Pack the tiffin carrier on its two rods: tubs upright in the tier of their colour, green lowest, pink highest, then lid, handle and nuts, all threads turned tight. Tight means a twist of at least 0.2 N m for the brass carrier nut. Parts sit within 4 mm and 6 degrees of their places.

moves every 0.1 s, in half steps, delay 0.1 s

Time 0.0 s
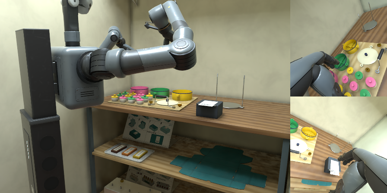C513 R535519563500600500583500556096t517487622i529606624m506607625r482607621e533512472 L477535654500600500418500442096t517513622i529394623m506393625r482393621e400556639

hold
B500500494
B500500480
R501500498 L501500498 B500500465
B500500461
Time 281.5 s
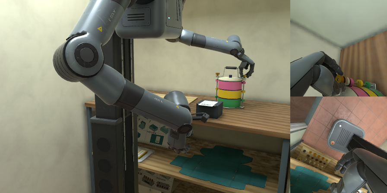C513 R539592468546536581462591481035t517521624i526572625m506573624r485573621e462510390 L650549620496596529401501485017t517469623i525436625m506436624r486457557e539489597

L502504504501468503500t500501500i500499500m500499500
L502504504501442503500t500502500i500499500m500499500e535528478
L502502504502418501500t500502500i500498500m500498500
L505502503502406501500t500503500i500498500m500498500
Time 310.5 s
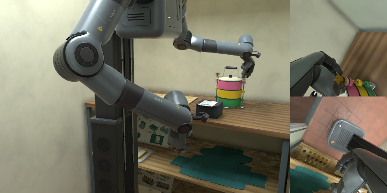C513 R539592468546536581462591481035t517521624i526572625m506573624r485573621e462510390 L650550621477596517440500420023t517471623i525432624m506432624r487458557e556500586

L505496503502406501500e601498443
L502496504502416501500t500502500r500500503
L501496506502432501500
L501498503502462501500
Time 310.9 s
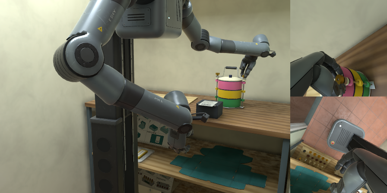C513 R539592468546536581462591481035t517521624i526572625m506573624r485573621e462510390 L650550621471596500499499400025t517473623i525432624m506432624r487458559e575498574

L499498502502486501500r500501502
L497498501t500501500r500501503
Lr500501504
hold
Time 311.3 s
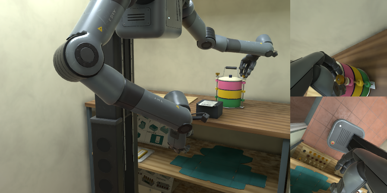C513 R539591468546536581462591481035t517521624i526572625m506573624r485573621e462510390 L650550621471596498505500400026t517474623i525432624m506432624r487460563e578497573

Lr500500502
L500492500
L500476500
L499466502
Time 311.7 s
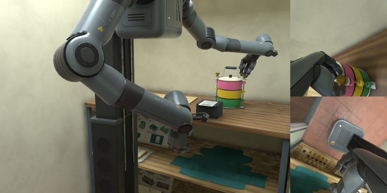C513 R539592468546536581462591481035t517521624i526572625m506573624r485573621e462510390 L650547621471596499505500400026t517474623i525432624m506432624r487460564e577497573

L499466502r500500501
L500476500i500499500r500500502
Lt500501501
L501498498
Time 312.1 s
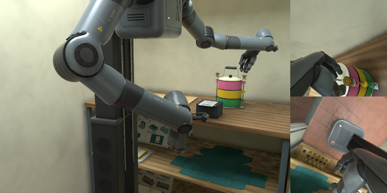C513 R539591468546536581462591481035t517521624i526572625m506573624r485573621e462510390 L650542621471596499505500400026t517474623i526431624m506432624r487460566e577496575

Lr500500501
hold
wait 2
L497498501
hold
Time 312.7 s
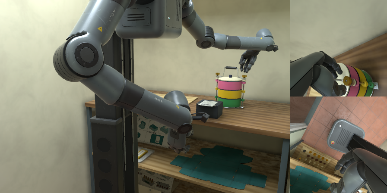C513 R539591468546536581462591481035t517521624i526572625m506573624r485573621e462510390 L650542621471596499505500400027t516475624i526431624m506432624r487460566e577496575

hold
L500500500
hold
Lt500501500i500499501m500498501
hold
Li500499500m500499500
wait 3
L502496504
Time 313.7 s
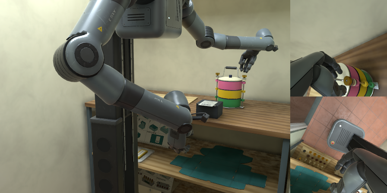C513 R539591468546536581462591481035t517521624i526572625m506573624r485573621e462510390 L650542621471596499505500400029t516476624i526430624m506430624r487460566e577496575

L504496505
L504506505
L502518501
L500516500
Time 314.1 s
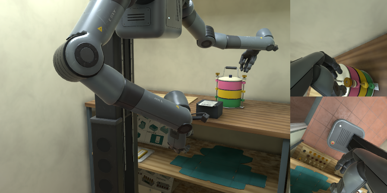C513 R539591468546536581462591481035t517521624i526572625m506573624r485573621e462510390 L650543622471596498505500400029t516476624i526430624m506430624r487460566e578495574

L500506500
hold
hold
L498520496502502501500t500499500i500501500m500501500
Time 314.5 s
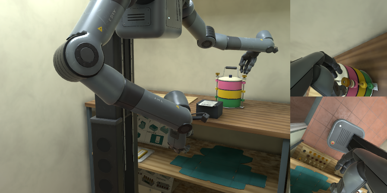C513 R539591468546536581462591481035t517521624i526572625m506573624r485573621e462510390 L651545622471596499505500400029t516476624i526430624m506430624r487460566e578496574

L496538495
L498530496
Li500501500
hold
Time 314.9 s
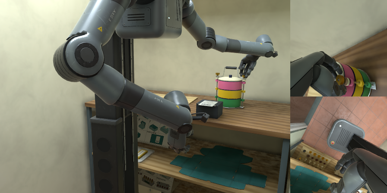C513 R539591468546536581462591481035t517521624i526572625m506573624r485573621e462510390 L650550621470595500504501400027t516475624i526431624m506431624r487460566e578497572

hold
Lt500495500i500504500m500505500
L499498502498502499500
L499500502498504499500t500495500i500504500m500505500
L499500497500510500500t501497499i500501500m500501500
L499500494500542500500t501487496i500505499m500504498r500500498
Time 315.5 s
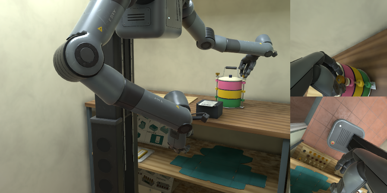C513 R539592468546536581462591481035t517521624i526572625m506573624r485573621e462510390 L650550621471596500501500400020t516472624i525434625m506436625r487460566e576498574

L497502493498576499500t502479493i499510497m500509496r500500497
L495502494498592499500t502479493m500511495e397504566
L493502496498596499500t502479493i499511496m500512495r500500497e400488565
L492502497497596501500t502480493r500500497e405478559
